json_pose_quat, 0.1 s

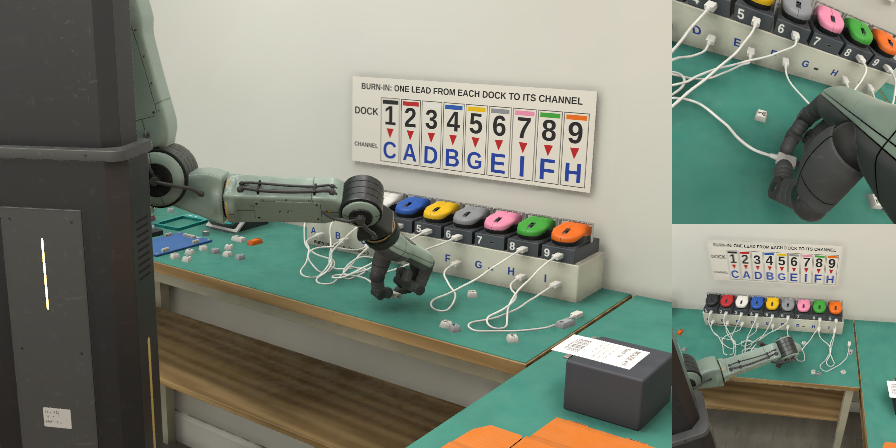R 262 -455 15, 19 17 -97, 69 -73 0, 0, tips 22 42 128, 25 70 131, 8 53 77, -14 51 68. Base. Camera -1298 -672 552, 95 20 -24, 21 -98 0
{"arm": {"position": [0.262, -0.455, 0.015], "rotation": [0.046, -0.921, -0.367, -0.120], "gripper": 0.000, "thumb": [0.022, 0.042, 0.128], "index": [0.025, 0.070, 0.131], "middle": [0.008, 0.053, 0.077], "ring": [-0.014, 0.051, 0.068]}, "base": [0.000, 0.000, 0.000]}

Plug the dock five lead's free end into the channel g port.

{"arm": {"position": [0.260, -0.458, 0.016], "rotation": [0.056, -0.892, -0.434, -0.111], "thumb": [0.024, 0.052, 0.124], "index": [0.027, 0.059, 0.125]}}
